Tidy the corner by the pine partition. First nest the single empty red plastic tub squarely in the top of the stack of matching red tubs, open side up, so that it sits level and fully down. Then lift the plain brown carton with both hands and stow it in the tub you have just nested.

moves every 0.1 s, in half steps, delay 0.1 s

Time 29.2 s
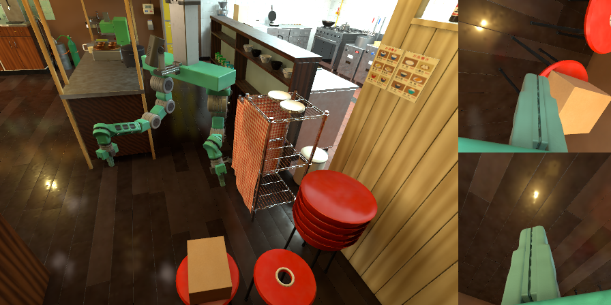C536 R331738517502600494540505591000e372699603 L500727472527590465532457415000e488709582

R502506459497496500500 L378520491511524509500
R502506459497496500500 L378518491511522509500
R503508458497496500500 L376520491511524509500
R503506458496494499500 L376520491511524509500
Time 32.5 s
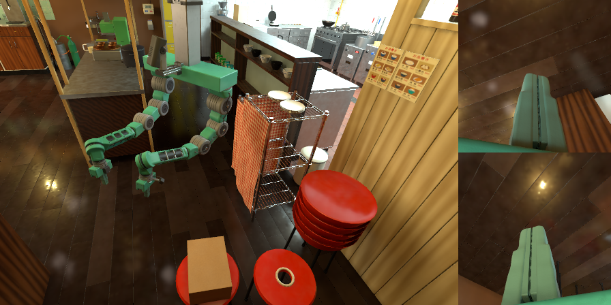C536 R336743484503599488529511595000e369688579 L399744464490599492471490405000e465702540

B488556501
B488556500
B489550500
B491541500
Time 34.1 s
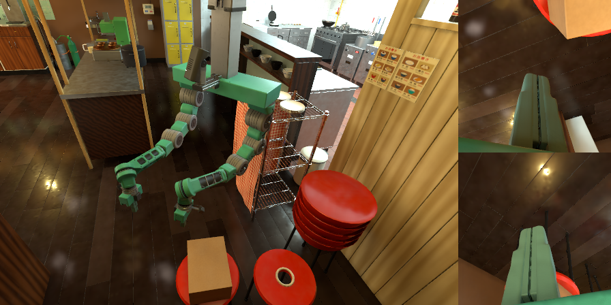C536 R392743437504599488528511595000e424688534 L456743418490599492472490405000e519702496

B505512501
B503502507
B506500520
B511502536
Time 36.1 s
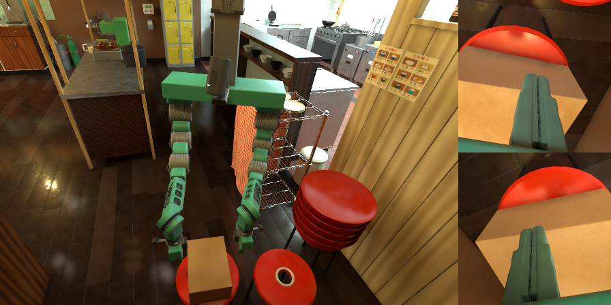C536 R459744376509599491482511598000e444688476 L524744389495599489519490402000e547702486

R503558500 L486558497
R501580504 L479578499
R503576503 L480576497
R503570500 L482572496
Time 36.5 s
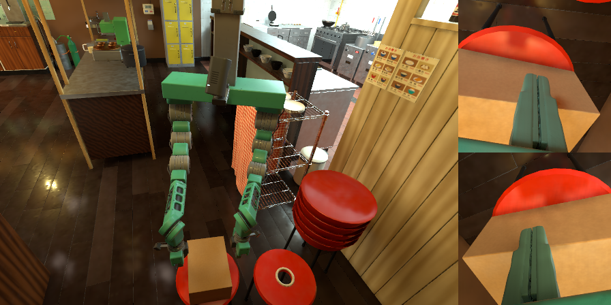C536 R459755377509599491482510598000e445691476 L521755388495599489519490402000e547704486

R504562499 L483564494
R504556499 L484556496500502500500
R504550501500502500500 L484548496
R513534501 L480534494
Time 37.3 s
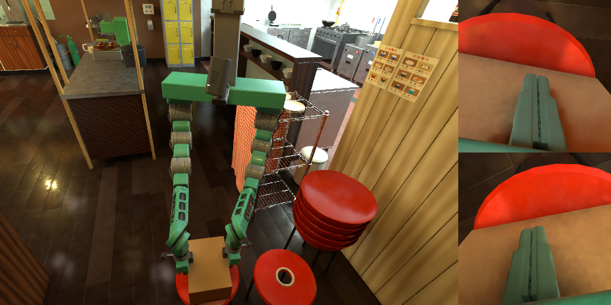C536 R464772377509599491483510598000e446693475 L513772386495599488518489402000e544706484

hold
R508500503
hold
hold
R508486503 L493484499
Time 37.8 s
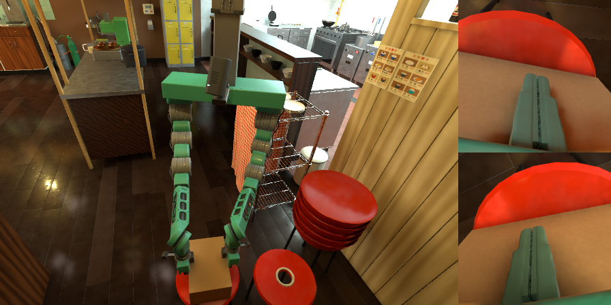C536 R464772377508599491483511598000e447693476 L513772386496599488518489402000e543706484

R508470503 L493468499
R508450500 L492448497
R510444499 L492442497
R510458499 L492456497
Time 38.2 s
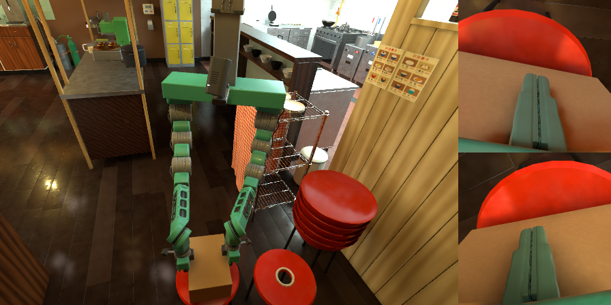C536 R464766378508599491483511598000e447694477 L513766386496599488518489402000e543705484

hold
hold
R508498503
L492494497
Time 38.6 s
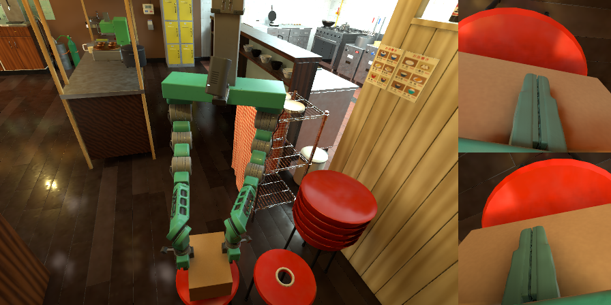C536 R464762377508599491483510598000e447693477 L513762386496599489518489402000e543705484

R508494500 L492492497
R508488500e500490500 L492486497e499488499
R508480500e500480500 L492476497e499478499
R508470500e500470500 L492466497e499468499
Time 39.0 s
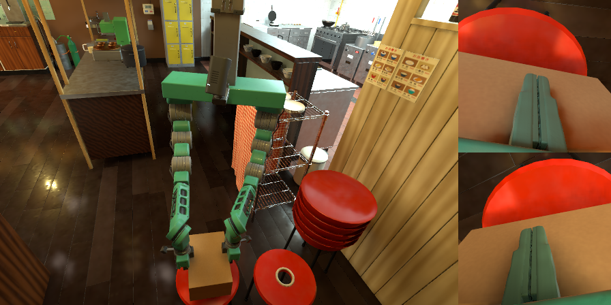C536 R464761377508599491483510598000e447692477 L513761386496599489518489402000e543704484

R508462500e500462500 L492458497e499462499
R508452500e501454501 L492450497e499454499
R510446501e501450501 L492442497e499450499
R510440501e501448501 L492436497e499448499
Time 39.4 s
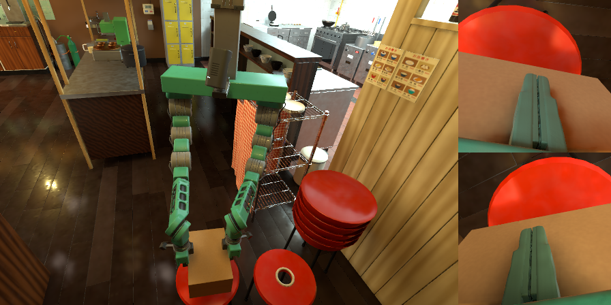C536 R464753377508599491483510598000e447685477 L513753386496599489518489402000e543697483

R510440501e501448501 L492434497e499448499
R508442500e500450500 L492438497e499448499
R508448500e501450499 L490444499e499450499
R508448500e501450499 L492448500e500452500
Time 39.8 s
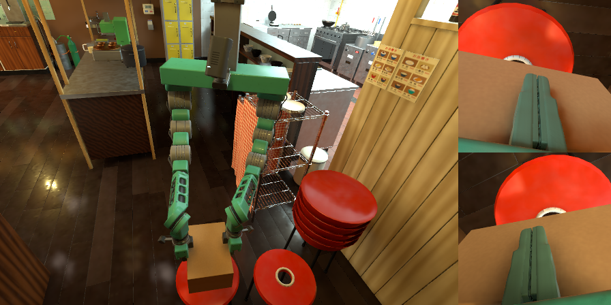C536 R464742377508599491483510598000e447675477 L513742386496599488518489402000e543686483

R508446500e500450500 L492446500e500452500
R508446500e501452501 L493446499e499450499
R508450500e500452500 L492448497e499450499
R508452500e500452500 L493450499e499452499
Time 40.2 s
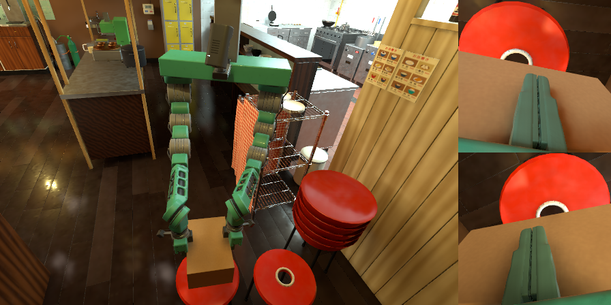C536 R464732377508599491483510598000e447665477 L513732386496599488518489402000e543676483

R508450500e501452499 L492448500e499452499
R508446500e501450499 L492446500e499452499
R508448500e501452501 L493448499e499452499
R508448500e501452501 L492448497e499452499
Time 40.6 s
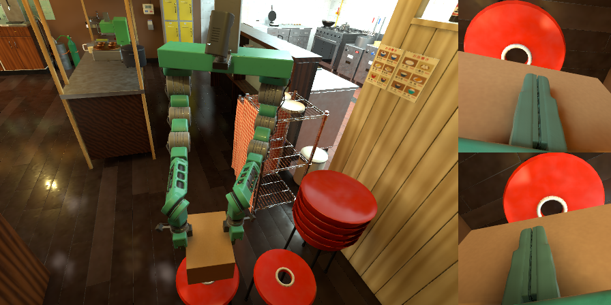C536 R464722377508599491483510598000e447655477 L513722386496599489518489402000e543667483

R508450500e501452501 L493448499e499452499
R508452500e501452499 L492450500e499452499
R508450500e501452499 L492448500e499452499
R508448500e501452501 L492446497e499452499
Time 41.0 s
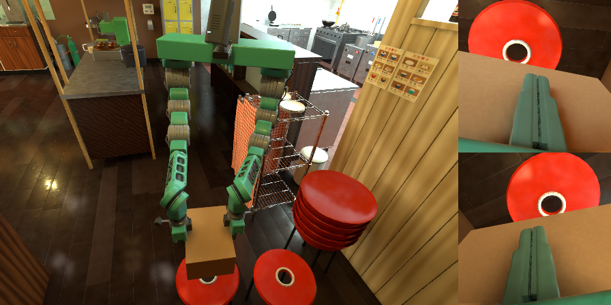C536 R464713377508599491483510598000e447646477 L513713386496599489518489402000e543657483

R508448500e501452501 L492448497e499454499
R510450501e501452501 L493448499e499452499
R510450501e501450499 L492448500e500452500
R508450500e501452499 L492448500e499452499
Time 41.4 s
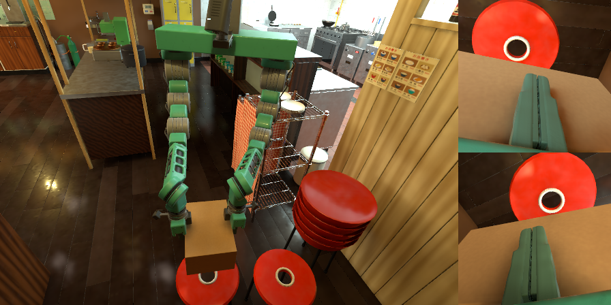C536 R464703378508599491483510598000e447636477 L513703386496599488518489402000e543648483

R508454500e501454499 L490452499e499454499
R508462500e501456499 L492460497e499456499
R508472500e501464499 L493470499e500464500
R510482501e501478499 L493480499
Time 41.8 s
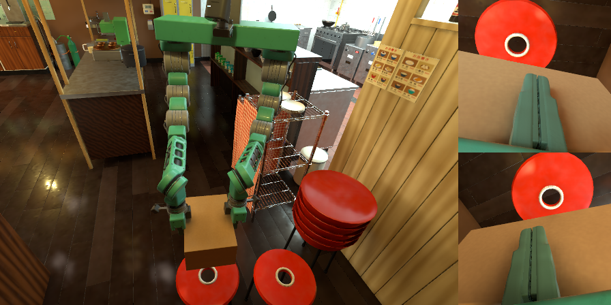C536 R464695377508599491483510598000e447627477 L513695386496599489518489402000e543638483

hold
R510496501
hold
hold
hold
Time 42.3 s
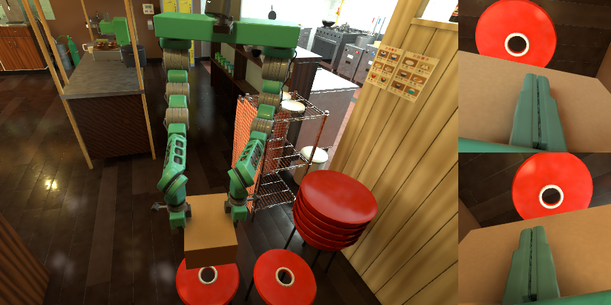C536 R464694377507599491483510598000e447624477 L513694386496599488518489402000e543635483

hold
R508490500 L492488500
R508476500e500480500 L492474500e499482499
R508456500e500464500 L490456499e499464499
R510442499e501452501 L492442497e499452499
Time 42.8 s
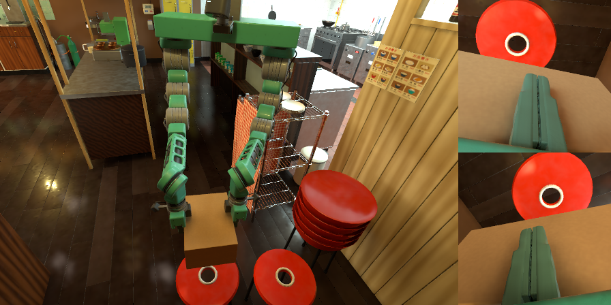C536 R464693378508599491483510598000e447623477 L513693386496599489518489402000e543635484

R508442500e501452501 L492440497e499452499
R510444501e500452500 L493444499e499452499
R508450500e500454500 L492450500e499454499
R508454500e501456499 L490452499e499456499
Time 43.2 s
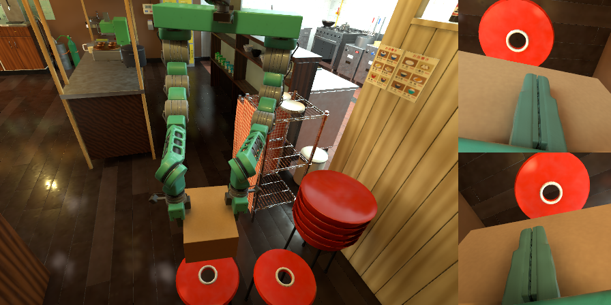C536 R464682378508599491483510598000e447614477 L513682386496599488518489402000e543625483

R508462500e501456499 L490458499e499458499
R508476500e501468499 L492474497e499468499
Re501484499
hold
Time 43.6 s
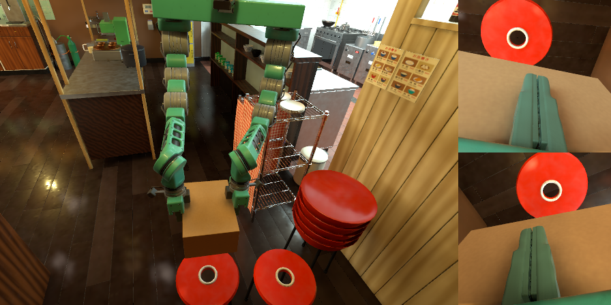C536 R464675377507599491483510598000e447605477 L513675386496599488518489402000e543617483

hold
hold
hold
B499501501
L492494500 B498507506
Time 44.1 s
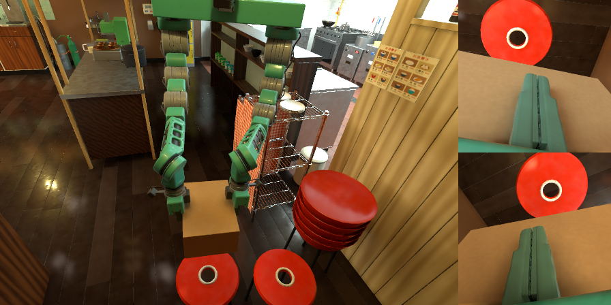C536 R464675377508599491483510598000e447605477 L513675386496599488518489402000e543617483

B496517515
B492528526
B487536535
B483544543
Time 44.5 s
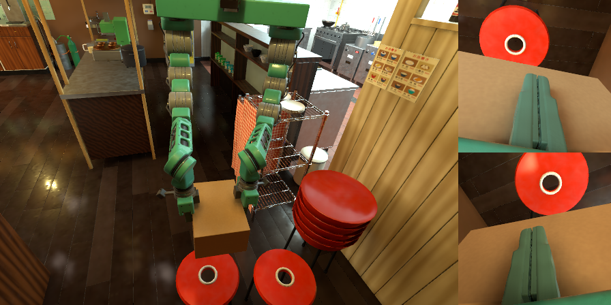C536 R476675377508599491479510597000e455605476 L524675388497599488522489403000e551617486

B481551549
B480558555
B480563560
B480566562
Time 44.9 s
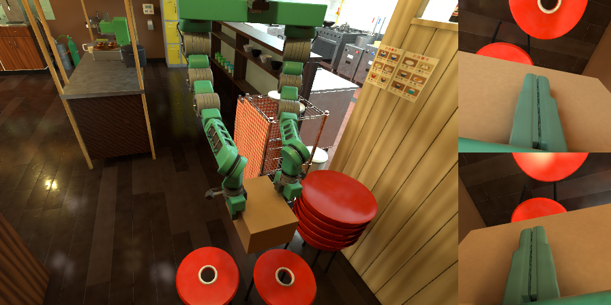C536 R519675382509599492466510593000e485605477 L565675399498599488535489407000e578617500

B480567564
B480567564
B481565562
B482562558
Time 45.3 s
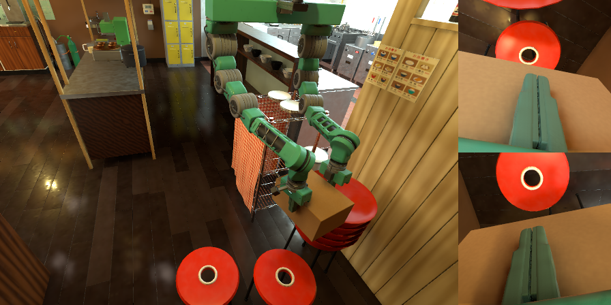C536 R575675395510599494449510585000e523605482 L617675420501599488551489415000e611617523

B484557553
B486551548
B488544542
B491535533
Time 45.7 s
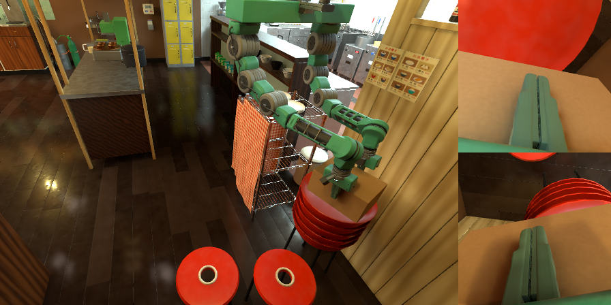C536 R621675415511599496436510576000e556605492 L659675447503599488564489424000e636617546

B493526524
B496515514
hold
hold
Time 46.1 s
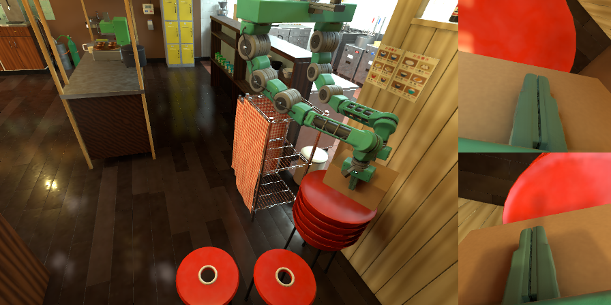C536 R641675427511599497431510571000e571605499 L677675462504599488570489429000e646617559

hold
hold
hold
R504518521 L490516510
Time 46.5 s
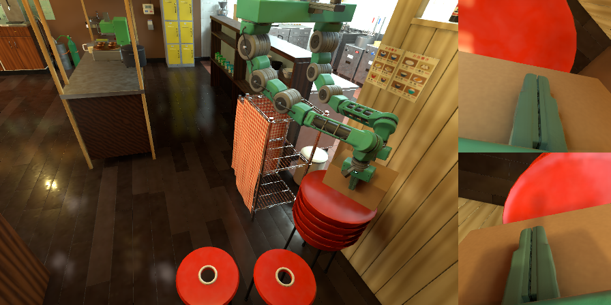C536 R641675426511599497431510571000e571605499 L676675461504599488570489429000e646617559

R497540534 L483538523
R491560551 L479558538
R491564551 L479562538
R494564548 L480562537
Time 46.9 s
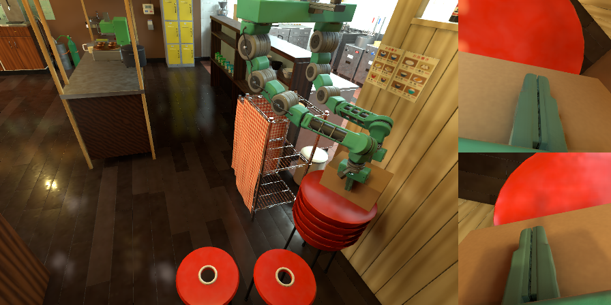C536 R639682431511599497431510571000e568610502 L675682466503599489570489429000e645620563

R494562545 L480560534
R494562542 L483558531
R497558534 L484556521
R503552520 L490548507
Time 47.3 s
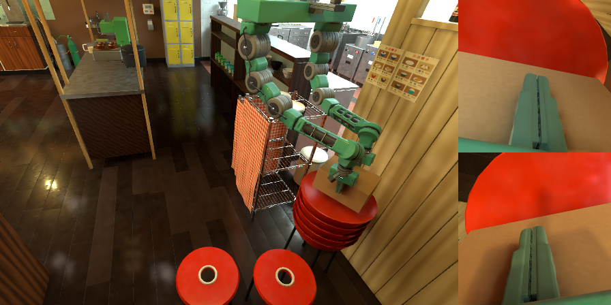C536 R637695439511599497431510571000e565617508 L672695474503599489570490429000e642626571

R504544510 L494542497
R506536506 L496532493
R507526504 L496524493
R507516504 L494512494
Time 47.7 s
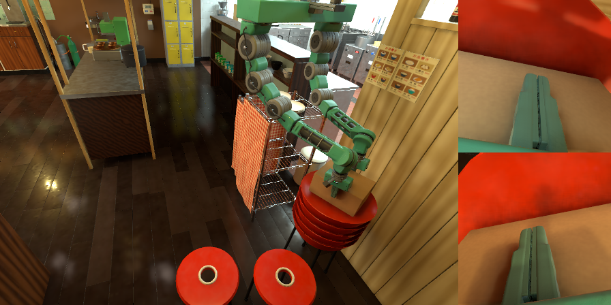C536 R636705441511599497431510571000e565618509 L671705476503599489570490429000e642627573

hold
hold
hold
R497500497 L503500503
R489498489 L511496511
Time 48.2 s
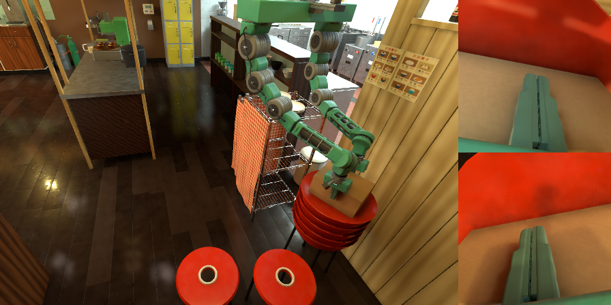C536 R636707441512599497431510571000e565618508 L671707476503599488570489429000e642627572

R483478483 L517478517
R487454487500500500540 L514454514500500500540
R494428494500500500540 L507430507500500500540
R494416503500500500540 L500416506501500501540
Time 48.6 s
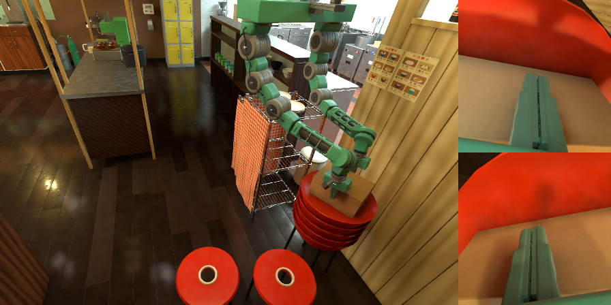C536 R634702439513599497430511571000e563618508 L674702478503599487570489429000e642628575

R491404511500500500540 L493404513501500501540
R487404521500500500540 L489402523501500501540
R484406532501500501540 L482406532501500499540
R480412540501500501540 L479412538501500499540
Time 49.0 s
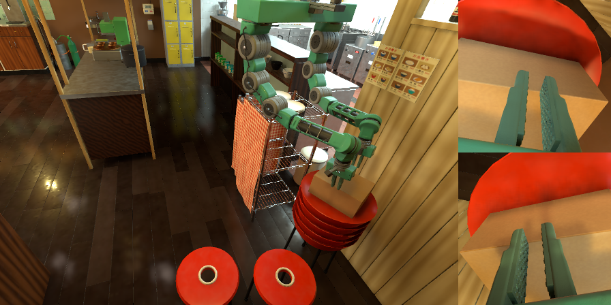C536 R632684441513599497431511571021e560619512 L673684481502599487570489429020e641626578

R480422537501498501540 L479424535501500501540
R483440531501498501540 L484438530501500501540
R491464517501500501540 L491464517503500500540
R497486506501500501540 L496486507501500499540
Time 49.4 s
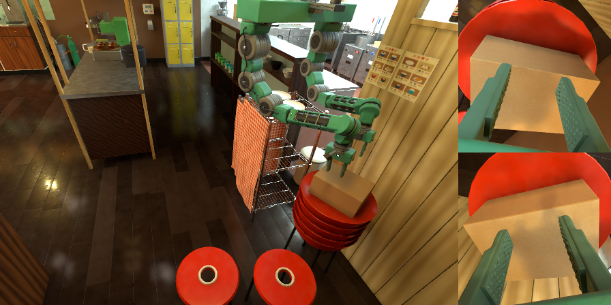C536 R628669448513599497430511571057e556619517 L669669488502599487570489429056e639625584

R500500500501500501538 L499502501501500501540
hold
R500500500
L500500500
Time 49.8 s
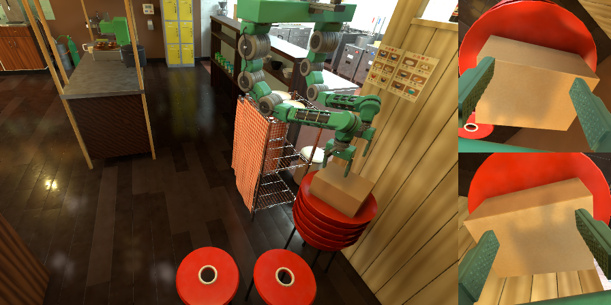C536 R628667448512599498430510571093e556619517 L668667488502599488570490429092e639625584

hold
R496502501 L497500500
hold
L497500500
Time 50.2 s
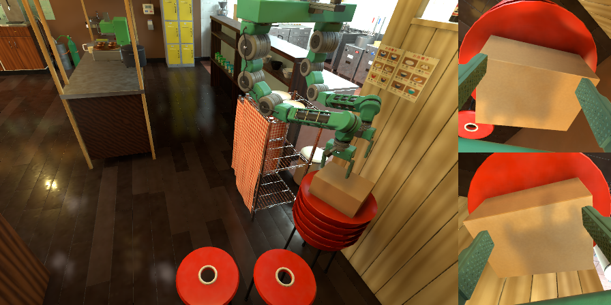C536 R628667449512599498430510571104e556619517 L668667488502599488570490429104e639625584

hold
hold
hold
hold
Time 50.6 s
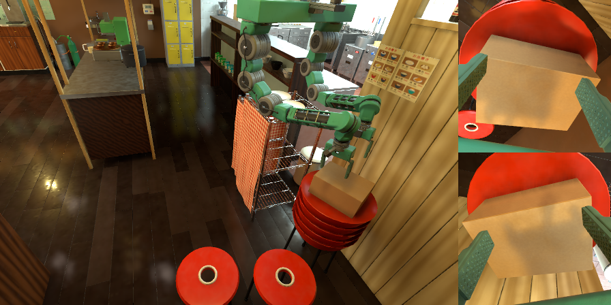C536 R628667449512599498430510571104e555619518 L668667488502599488570490429104e639625584

hold
hold
hold
hold
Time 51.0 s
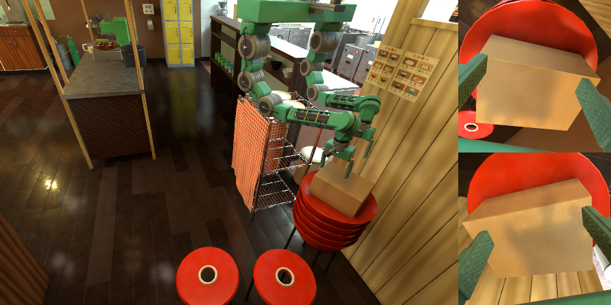C536 R628667449512599498430510571104e555619518 L668667488502599488570490429104e639625584

done
